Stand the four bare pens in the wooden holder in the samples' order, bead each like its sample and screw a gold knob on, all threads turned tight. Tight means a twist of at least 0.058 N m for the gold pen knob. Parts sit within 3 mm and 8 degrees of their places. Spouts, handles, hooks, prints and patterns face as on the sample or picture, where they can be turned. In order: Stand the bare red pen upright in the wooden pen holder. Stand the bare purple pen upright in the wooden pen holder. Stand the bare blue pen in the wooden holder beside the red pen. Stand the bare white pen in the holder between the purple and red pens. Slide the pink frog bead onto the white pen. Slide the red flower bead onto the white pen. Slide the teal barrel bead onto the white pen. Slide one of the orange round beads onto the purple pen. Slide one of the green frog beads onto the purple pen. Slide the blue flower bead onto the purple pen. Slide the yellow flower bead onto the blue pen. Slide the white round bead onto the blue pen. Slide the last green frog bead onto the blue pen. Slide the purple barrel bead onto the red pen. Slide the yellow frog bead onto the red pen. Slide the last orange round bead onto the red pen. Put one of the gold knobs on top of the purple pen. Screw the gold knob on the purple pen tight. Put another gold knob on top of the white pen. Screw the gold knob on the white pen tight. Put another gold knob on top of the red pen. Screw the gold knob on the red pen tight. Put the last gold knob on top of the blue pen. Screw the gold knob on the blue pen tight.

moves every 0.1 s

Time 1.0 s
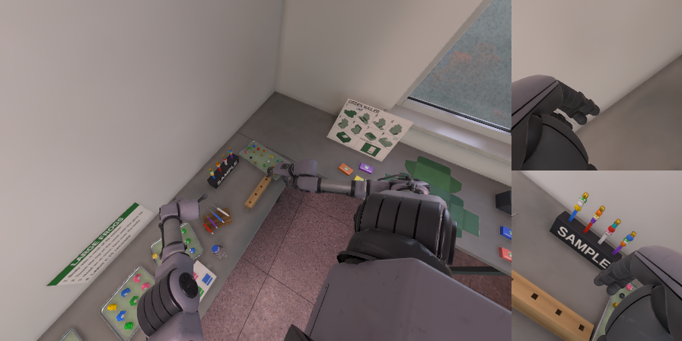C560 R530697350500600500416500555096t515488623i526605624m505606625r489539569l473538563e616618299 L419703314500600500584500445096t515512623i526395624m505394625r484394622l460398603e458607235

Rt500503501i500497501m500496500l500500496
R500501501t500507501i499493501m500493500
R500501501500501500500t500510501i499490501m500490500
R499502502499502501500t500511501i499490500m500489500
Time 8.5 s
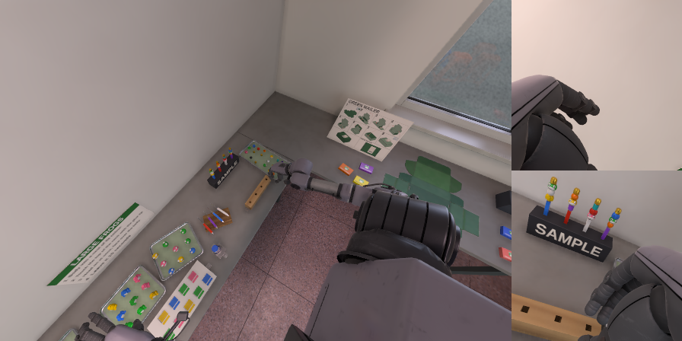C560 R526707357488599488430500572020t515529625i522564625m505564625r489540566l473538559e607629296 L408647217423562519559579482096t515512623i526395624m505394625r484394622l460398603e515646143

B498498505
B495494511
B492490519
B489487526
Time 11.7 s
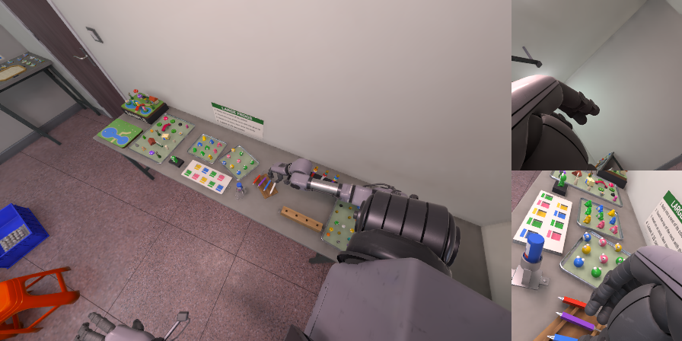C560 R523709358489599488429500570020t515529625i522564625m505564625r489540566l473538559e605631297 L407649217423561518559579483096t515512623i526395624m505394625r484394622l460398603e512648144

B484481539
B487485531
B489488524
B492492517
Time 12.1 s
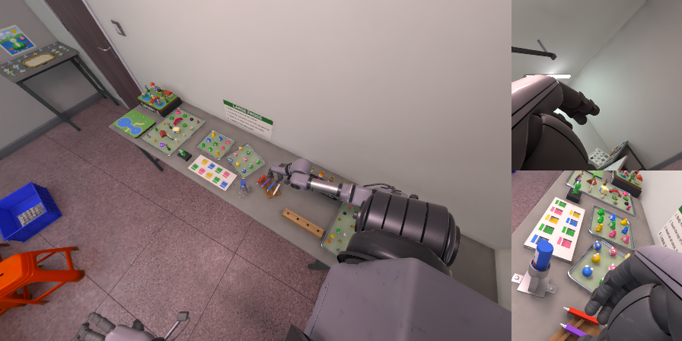C560 R524708359488599489431500572020t515529625i522564625m505564625r489540566l473538559e604630296 L405648220423561520558579481096t515512623i526395624m505394625r484394622l460398603e510647145

B495495511
hold
hold
hold
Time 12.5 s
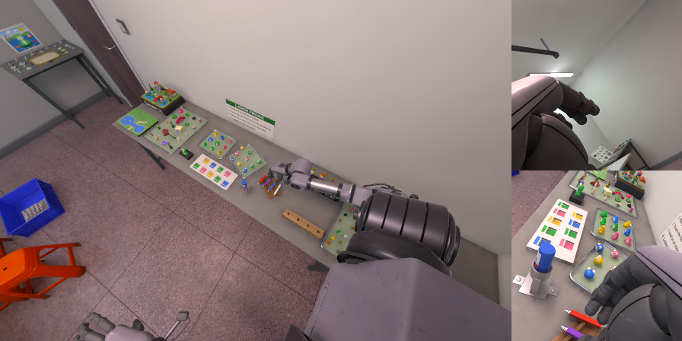C560 R525708359488599489431500573020t515529625i522564625m505564625r489540566l473538559e604630296 L404648221423561520558579481096t515512623i526395624m505394625r484394622l460398603e510647145

hold
hold
R500503500e500503500 L500503500e500503500
R500510500e500510500 L500510500e500510500
R500519500e499519499 L500519500e501518500
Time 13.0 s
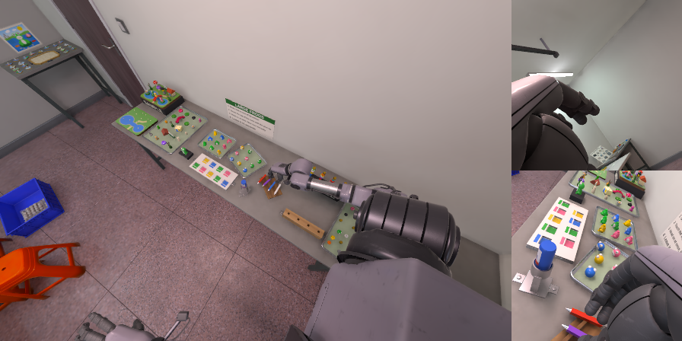C560 R525709359488599489431500573020t515529625i522564625m505564625r489540566l473538559e604630296 L404649221423561520558579481096t515512623i526395624m505394625r484394622l460398603e510647145

R500525500e498524499 L500525500e501521501
R500527500e497525498 L500527500e502522501
R500523500e499523499 L500523500e501521501
R500517500e502519501 L500518500e499521499
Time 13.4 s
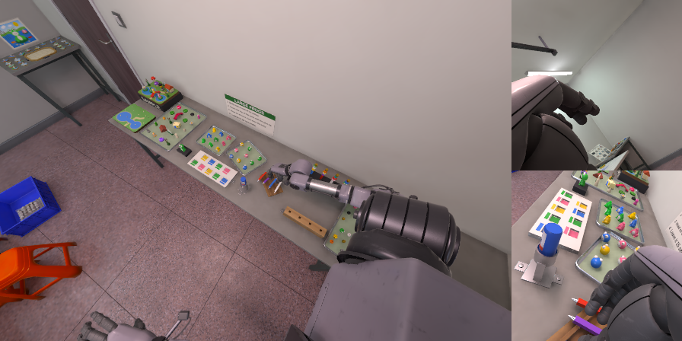C560 R526713357488599489431500573020t515529625i522564625m505564625r489540566l473538559e604633294 L405653220423561520558579481096t515512623i526395624m505394625r484394622l460398603e512649144

R500510500e504513503 L500510500e497517498
hold
hold
hold
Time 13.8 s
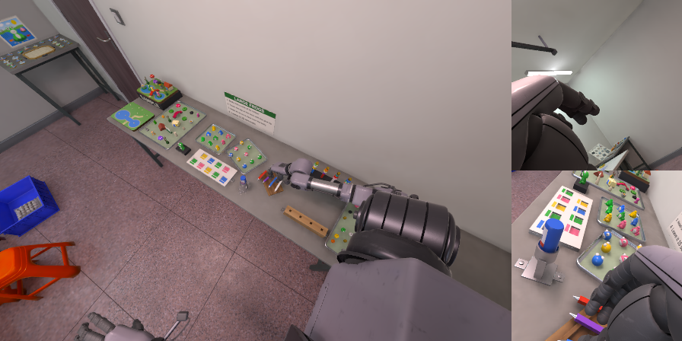C560 R528710360488599489431500573020t515529625i522564625m505564625r489540566l473538559e607632298 L407650223423561520558579481096t515512623i526395624m505394625r484394622l460398603e513649146

hold
hold
R499498502
R498497505
R495500511
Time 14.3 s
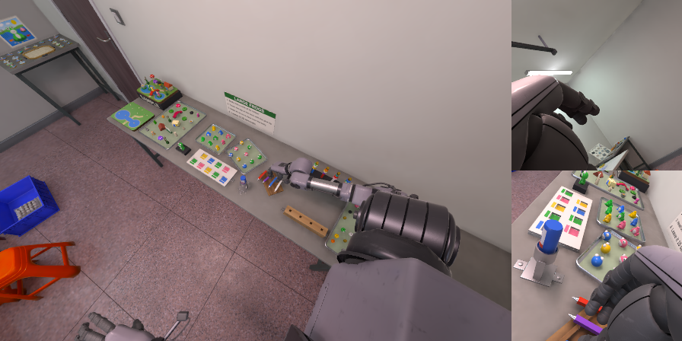C560 R528710361488599489431500573020t515529625i522564625m505564625r489540566l473538559e607632298 L407651223423561520558579481096t515512623i526395624m505394625r484394622l460398603e513649146

R493506517501499499500
R489514525501498499500
R487522531502497499500
R485527535502496498500
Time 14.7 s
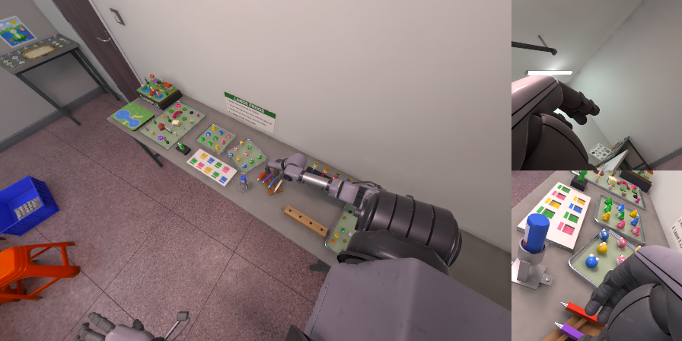C560 R524715371489599490429500571020t515529625i522564625m505564625r489540566l473538559e596638302 L407651223423561520558579481096t515512623i526395624m505394625r484394622l460398603e513649146

R485529534502496498500
R486529533502497498500
R488526529503497498500
R492520520
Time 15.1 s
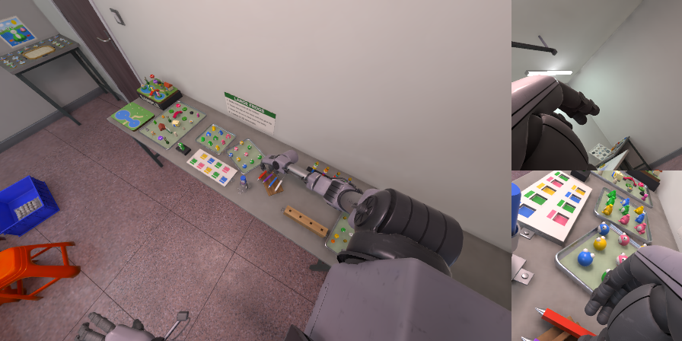C560 R518727384492599491426500567020t515529625i522564625m505564625r489540566l473538559e574642309 L407651223423561520558579481096t515512623i526395624m505394625r484394622l460398603e513650147

R495513512
R499507506501499499500
hold
R501501500
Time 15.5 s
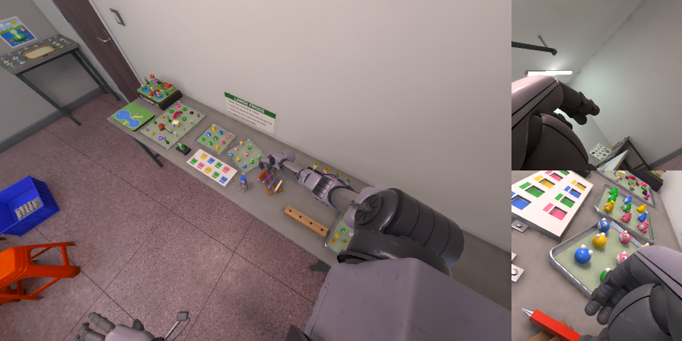C560 R517731388493599493425500566020t515529625i522564625m505564625r489540566l473538559e567642312 L407651223423561520558579481096t515512623i526395624m505394625r484394622l460398603e513650146

hold
hold
R500503500
R500507499
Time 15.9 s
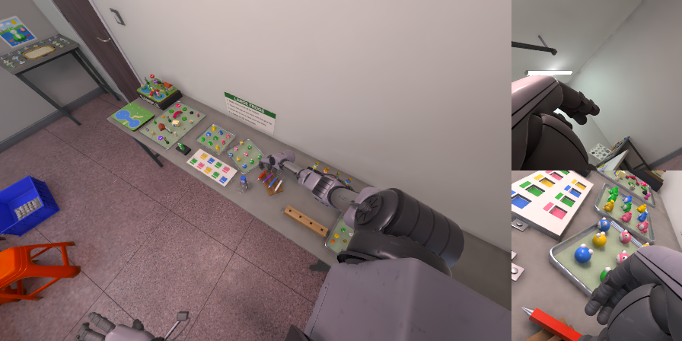C560 R517731388493600493425500566020t515529625i522564625m505564625r489540566l473538559e567642312 L407651223423561520558579481096t515512623i526395624m505394625r484394622l460398603e513649146

R499512499
R499515498500501499500
R499516499
R499516499
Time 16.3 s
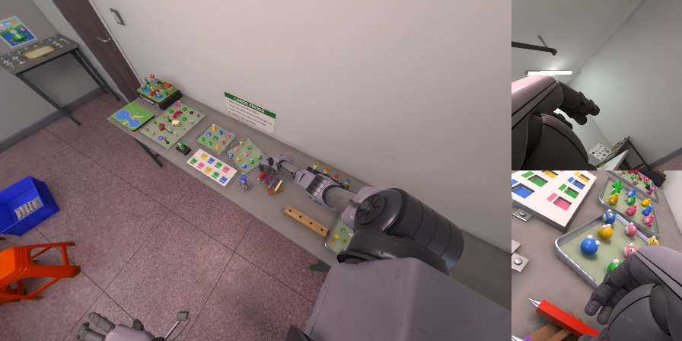C560 R517737387494600493425500567020t515529625i522564625m505564625r489540566l473538559e560641314 L407651223423561520558579481096t515512623i526395624m505394625r484394622l460398603e513650146

R499511500500500500500
R500506499
hold
R500501500
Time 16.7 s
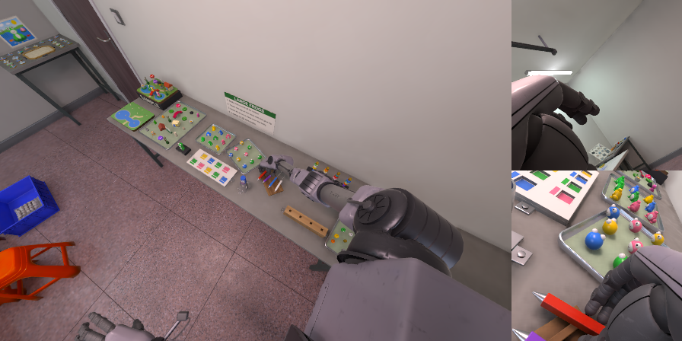C560 R517740387494600493425500567020t515529625i522565625m505564625r489540566l473538559e556640316 L407651223423561520558579481096t515512623i526395624m505394625r484394622l460398603e513649146

Rt500503500i500498500m500498500
Rt500506500i500495500m500495500
Rt500506500
Rt500506500i499494500m500495500
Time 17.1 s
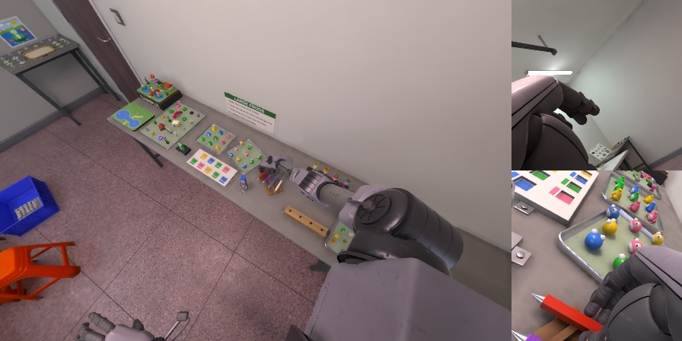C560 R516740387494600493425500567012t515534625i522562626m505560625r489540566l473538559e555640316 L407651223423561520558579481096t515512623i526395624m505394625r484394622l460398603e513649146

Rt500506500i499493500m500495500
Rt500502500i499493500m500497500
Rt500503499i500496499m500499499
Rt501510497i500495498m500497498r500500499l500500499
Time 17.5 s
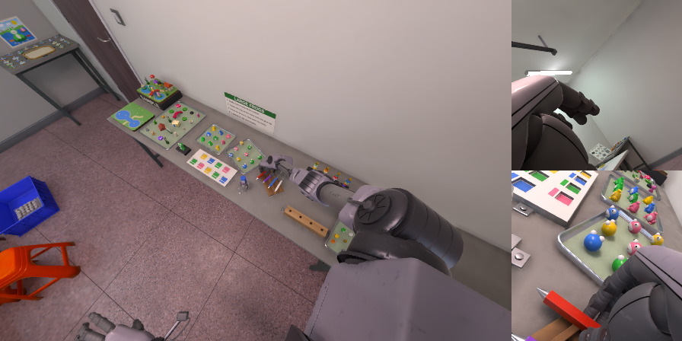C560 R516740387494600493425500567008t515535625i521559627m505558626r489540566l473538559e555640316 L407651223423561520558579481096t515512623i526395624m505394625r484394622l460398603e513650146

Rt501515495i499493497m500494497r500500497l500500497
Rt502517494i499491497m500493497
Ri499490496r500500497l500500498
Rm500492496r500500497l500500498
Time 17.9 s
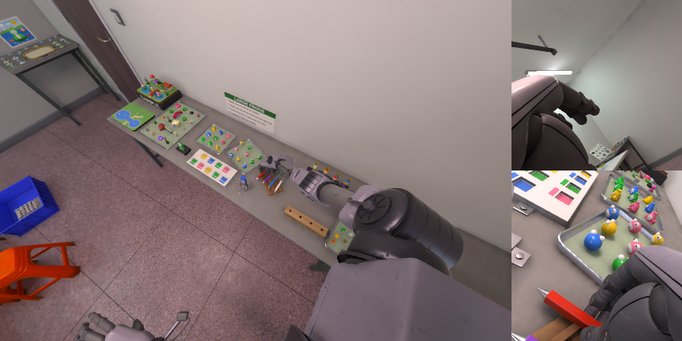C560 R516740387494600493425500567006t515538625i521559626m505558625r489540563l473538556e555640316 L407651223423561520558579481096t515512623i526395624m505394625r484394622l460398603e513650146

Rr500500497l500500498
hold
Rm500492497r500500497l500501498
R502501498
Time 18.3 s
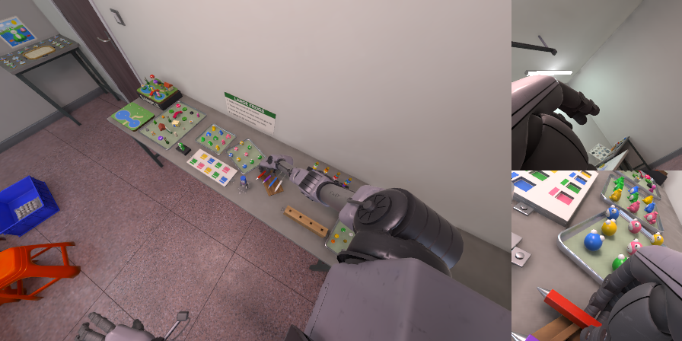C560 R516740387494600493425500567006t515538625i521559626m505558625r489540560l473538554e555640316 L407651223423561520558579481096t515512623i526395624m505394625r484394622l460398603e513650146

R504497496
R506493492501500498500r500501498l500501498
R510486484505499496500
R512482477508498494500
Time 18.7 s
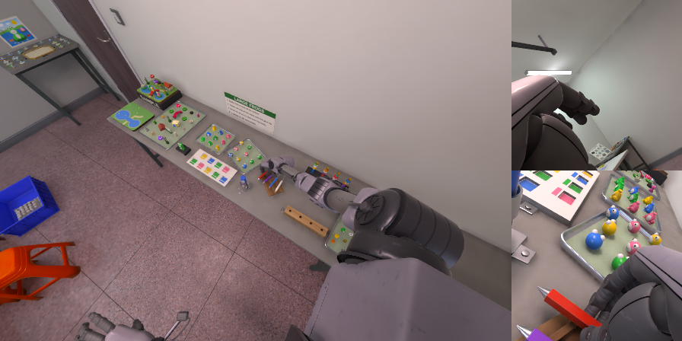C560 R519737384497600495425501566006t515537625i521559626m505558626r488541557l472539552e566644309 L407651223423561520558579481096t515512623i526395624m505394625r484394622l460398603e513649146

R515482471512498491500r500501499l500501499
R516483469514498489500
R516484466515498488500
R517486466516498488500
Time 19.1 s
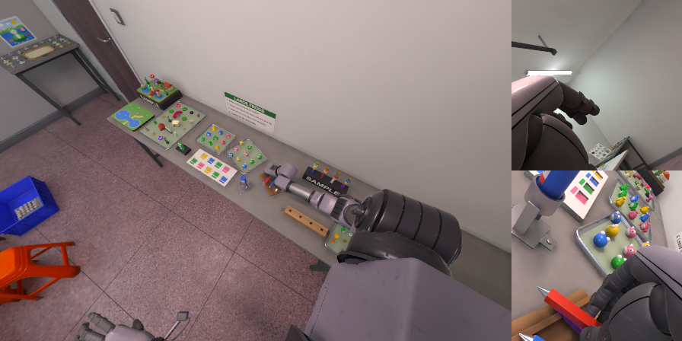C560 R526729372512598513423501564006t515537625i521559626m505558626r488542556l472540551e583648292 L407651223423561520558579481096t515512623i526395624m505394625r484394622l460398603e513649146

R518487467516498488500
R518488467516498487500
R518489468515497487500
R518490466515497487500
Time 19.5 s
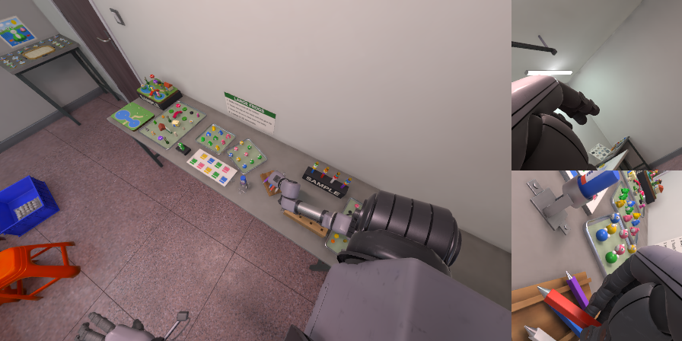C560 R534724359528589535422500562006t515537625i521559626m505558626r488542556l472540551e592648276 L407651223423561520558579481096t515512623i526395624m505394625r484394622l460398603e513649146

R519491466516498488500
R519492467516498487500
R519493467515498487500
R520493467515498487500
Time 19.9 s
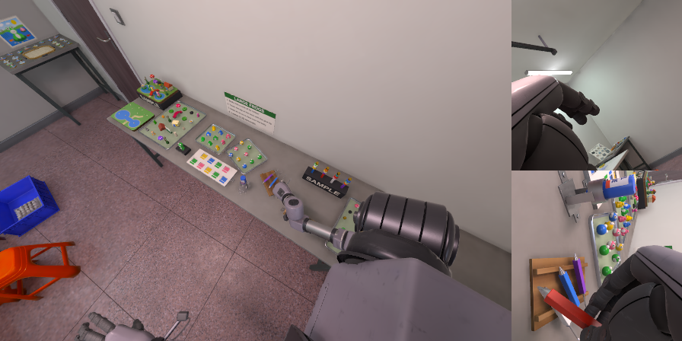C560 R542719346542573554420501560006t515537625i521559626m505558626r488542556l472540551e597646261 L407651223423561520558579481096t515512623i526395624m505394625r484394622l460398603e513649146

R520494466515497487500
R520495467515497487500
R520496468515498487500
R521496467516498487500
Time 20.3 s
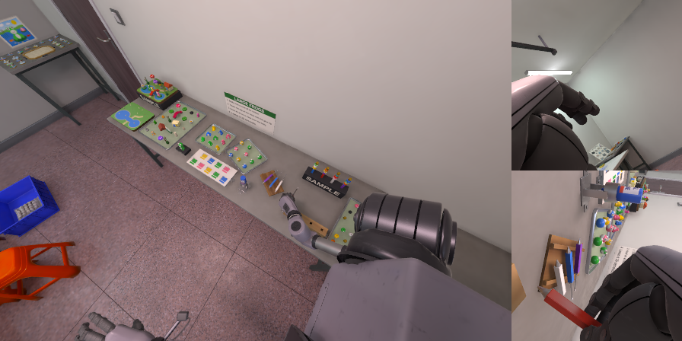C560 R551715332551550570418503558006t515537625i521559626m505558626r488542556l472540551e600642249 L407651223423561520558579481096t515512623i526395624m505394625r484394622l460398603e513650146

R520497467515498487500
R521499467515498487500
R519502469514498488500
R518504472514498489500
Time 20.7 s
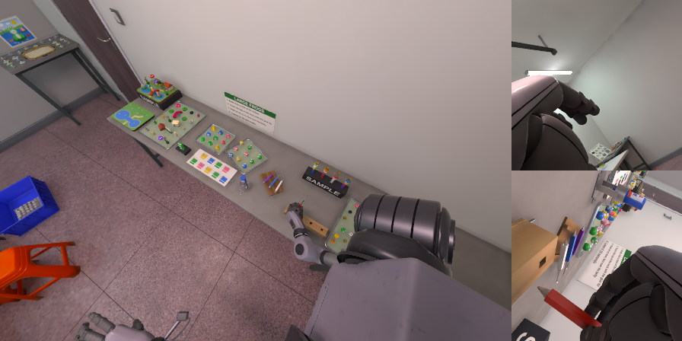C560 R559714319556524579418506556006t515537625i521559626m505558626r488542556l472540551e600640241 L407651223423561520558579481096t515512623i526395624m505394625r484394622l460398603e513650146

R513505479511498491500
R508504487507499494500
R504503494
R502501498
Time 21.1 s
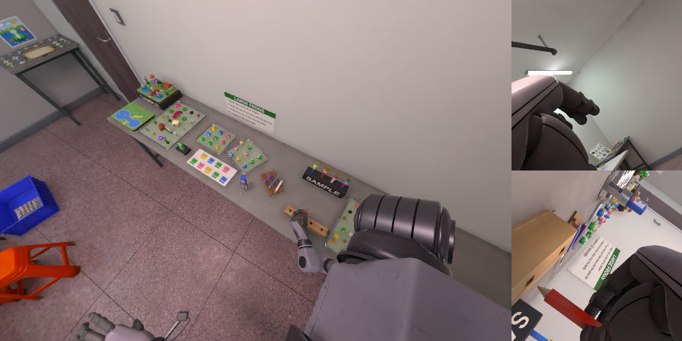C560 R563715313556510582417507555006t515537625i521559626m505558626r488542556l472540551e598641240 L407651223423561520558579481096t515512623i526395624m505394625r484394622l460398603e513650146

hold
hold
R500502500
R499504500500500499500
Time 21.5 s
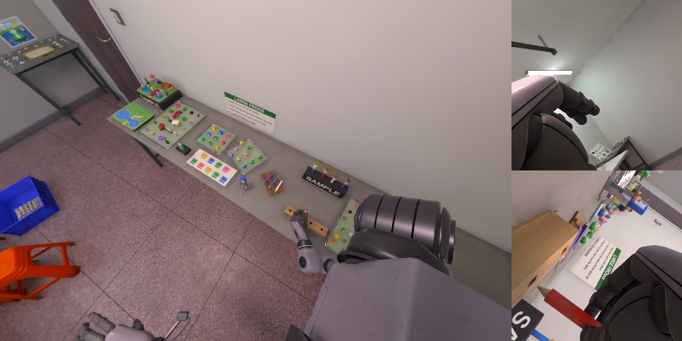C560 R563716312556510582417508556006t515537625i521559626m505558626r488542556l472540551e598641240 L407651223423561520558579481096t515512623i526395624m505394625r484394622l460398603e513649146

R499506500
R499509500500500499500
R499511500
R499513500500499499500
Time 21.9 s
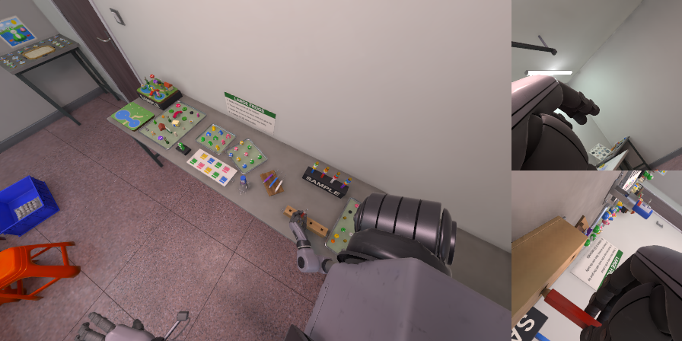C560 R563719312556509582417509555006t515537625i521559626m505558626r488542556l472540551e596643241 L407651223423561520558579481096t515512623i526395624m505394625r484394622l460398603e513649146

R499515500
R500516500
R500515500
R500513500
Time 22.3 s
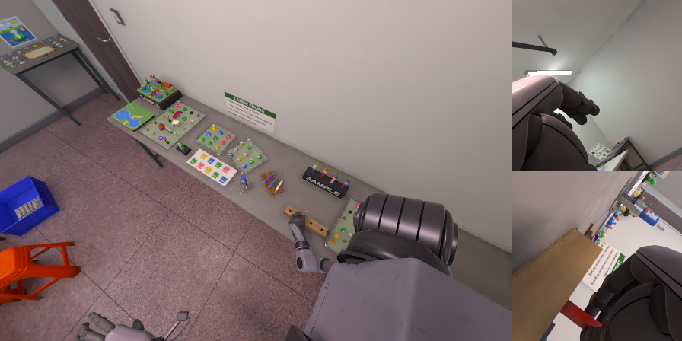C560 R563726312555509583417509555006t515537625i521559626m505558626r488542556l472540551e591646244 L407651223423561520558579481096t515512623i526395624m505394625r484394622l460398603e513649146

R500510501
R500507500
R500503500
hold
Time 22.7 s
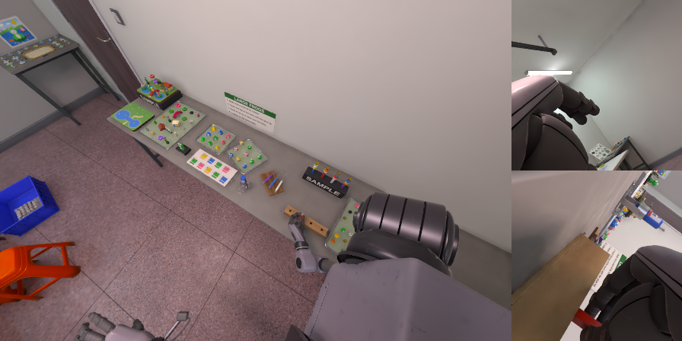C560 R562728312555509583417509555006t515537625i521559626m505558626r488542556l472540551e589648246 L407651223423561520558579481096t515512623i526395624m505394625r484394622l460398603e513649146

Rm500491496r500501499
hold
Rt501512496i499493498m500493497
Rt500504499i500498499m500498499r500499501
Rt500499500i500501500m500501500
hold
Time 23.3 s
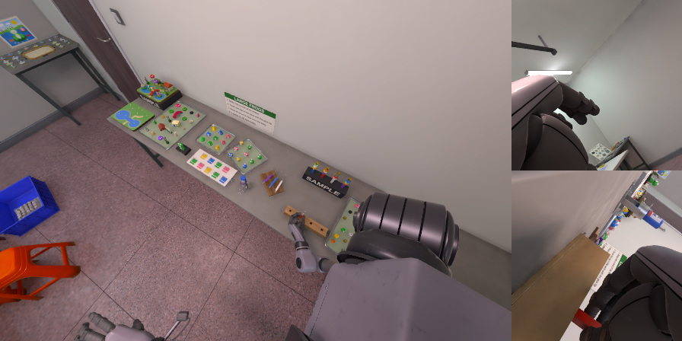C560 R562728312556509583417509555008t515536625i522560626m505558626r488542556l472540551e589648246 L407651223423561520558579481096t515512623i526395624m505394625r484394622l460398603e513649146

Ri500501500m500501500
Rt500500499i500501500m500501500
Rt500497500i500503500m500503500
Rt500492500i501506500m500506500r500499503l500499502
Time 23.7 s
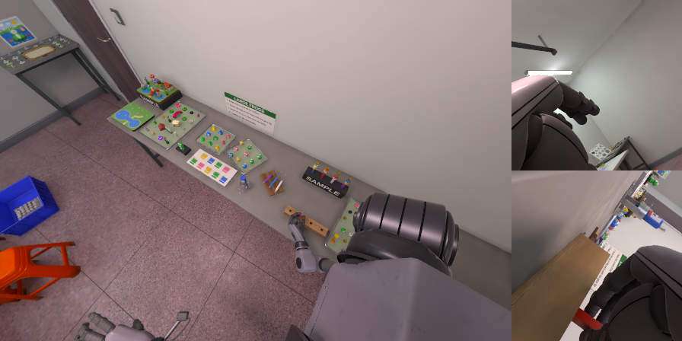C560 R562728312556509583417509555011t515535624i522562626m505560626r488542556l472540551e589648246 L407651223423561520558579481096t515512623i526395624m505394625r484394622l460398603e513649146

Rt500492500m500506500r500499505l500499504
Rt500495500i500503500r500498506l500499504
Rr500499506l500499505
Rl500499504
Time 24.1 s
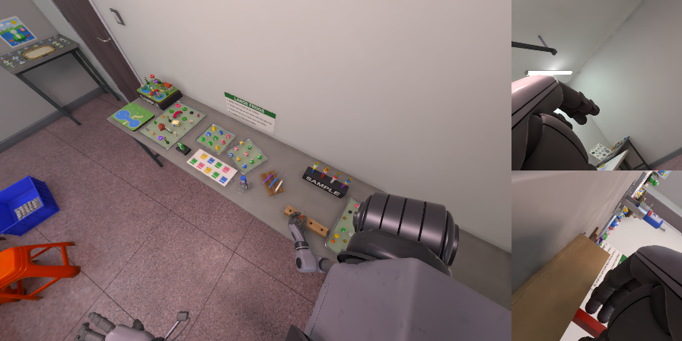C560 R562728312556509583417509555024t515527625i522567626m505566626r489540563l473539556e589648246 L407651223423561520558579481096t515512623i526395624m505394625r484394622l460398603e513649146

Rr500500503l500499504
Rl500499502
hold
hold
R497498497
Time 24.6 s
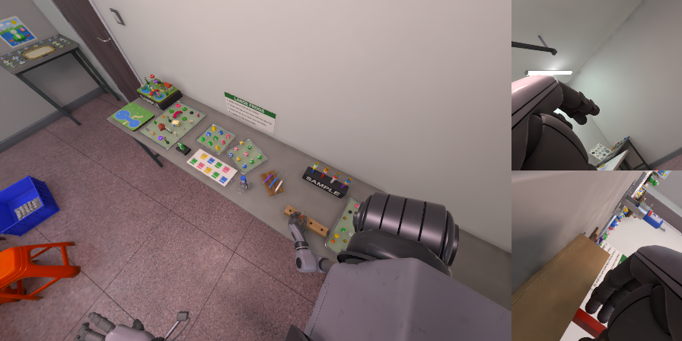C560 R562728312556509583417509555024t515527625i522567626m505566626r489540566l473538559e589648246 L407651223423561520558579481096t515512623i526395624m505394625r484394622l460398603e513649146

R494496493499501501500
R487493491496501503500
R482491494493501506500
R479490505490502509500
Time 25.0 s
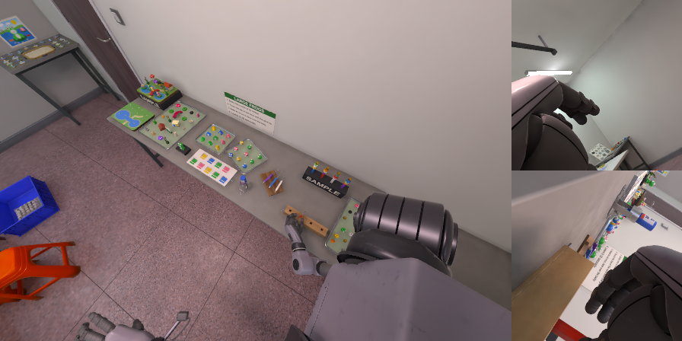C560 R557725310556518581417508556024t515527625i522567626m505566626r489540566l473538559e590646241 L407651223423561520558579481096t515512623i526395624m505394625r484394622l460398603e513649146

R480491516488503511500
R481493526486503513500
R484496530486502513500t500502499i500498499m500499499
R487497532486502513500t500503500m500498500
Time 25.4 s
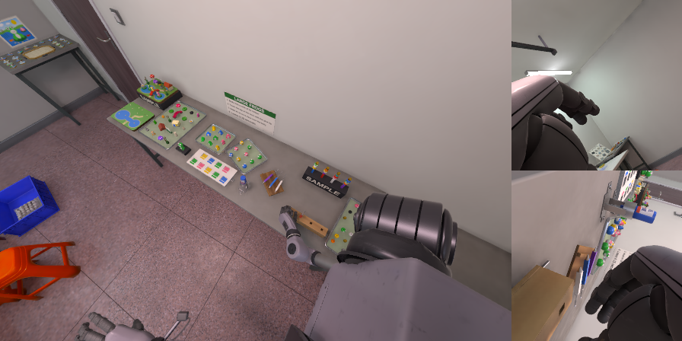C560 R549724320554543572419505558022t515528624i522565625m505565625r489540566l473538559e593644242 L407651223423561520558579481096t515512623i526395624m505394625r484394622l460398603e513649146

R488498533486503513500t500502500i500498500m500498500
R488498534486503513500
R488499534486502513500
R489499533486502512500
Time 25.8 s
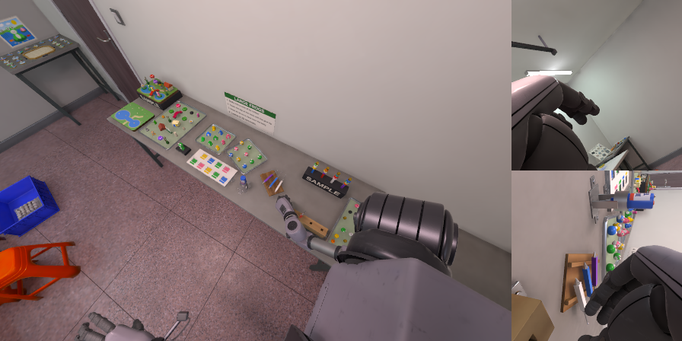C560 R544725334546567559420502560019t515530625i522564626m505564626r489540566l473538559e596645251 L407651223423561520558579481096t515512623i526395624m505394625r484394622l460398603e513649146

R489499534486503513500
R489500534486503513500
R490501533486503512500
R490501535485503513500
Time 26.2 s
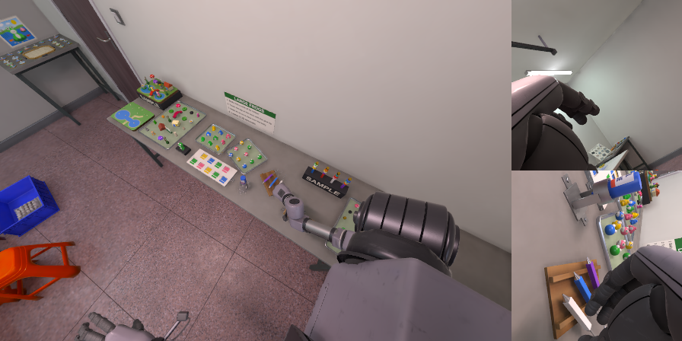C560 R540725348534584542422500563019t515530625i522564626m505564626r489540566l473538559e596647264 L407651223423561520558579481096t515512623i526395624m505394625r484394622l460398603e513649146

R490501534486503513500
R489502534486503513500
R490503533485503512500
R490503534485503512500
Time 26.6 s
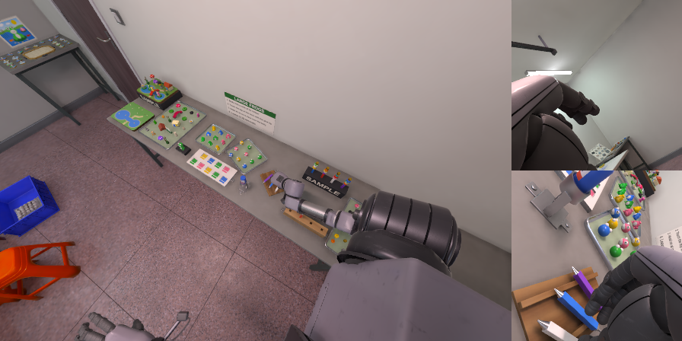C560 R535727361518596522425499566019t515530625i522564626m505564626r489540566l473538559e595646279 L407651223423561520558579481096t515512623i526395624m505394625r484394622l460398603e513649146

R490503535485504513500
R490504533485504513500
R489504533485503513500
R489505532486503512500
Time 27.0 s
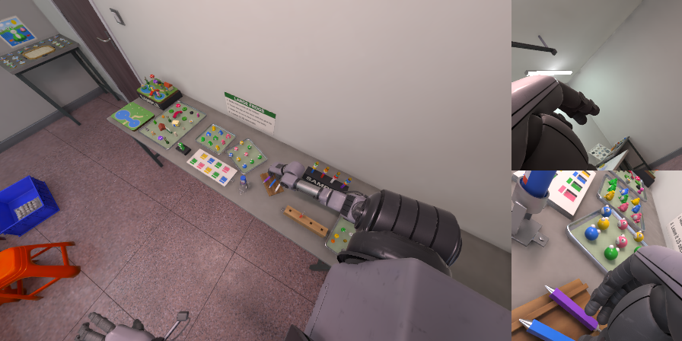C560 R530728375501600502428500569019t515530625i522564626m505564626r489540566l473538559e589644296 L407651223423561520558579481096t515512623i526395624m505394625r484394622l460398603e513649146

R490506528488503511500
R492507520490502509500
R495504512494501506500
R498503505497501503500
